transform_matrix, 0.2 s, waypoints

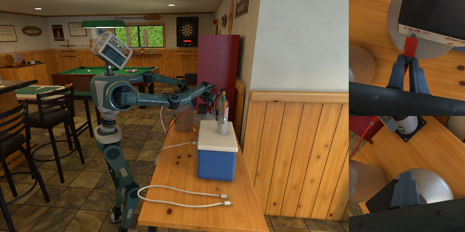R 725 -167 1096, 46 38 -81, 47 -87 -14, 0. L 614 -100 1062, 33 -23 -92, -56 -83 0, 10. Base. Camera -209 -1473 1605, 41 84 -36, 90 -44 -1
right matrix: 0.753 0.472 0.457 0.725 0.317 -0.870 0.377 -0.167 0.576 -0.139 -0.805 1.096; gripper: 0.000
left matrix: 0.759 -0.562 0.330 0.614 -0.514 -0.827 -0.228 -0.100 0.400 0.003 -0.916 1.062; gripper: 0.010
base: 0.000 0.000 0.000

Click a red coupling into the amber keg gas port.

right matrix: 0.758 0.481 0.441 0.715 0.323 -0.863 0.388 -0.160 0.567 -0.151 -0.810 1.095
left matrix: 0.747 -0.561 0.357 0.628 -0.507 -0.828 -0.240 -0.109 0.430 -0.001 -0.903 1.063; gripper: 0.000
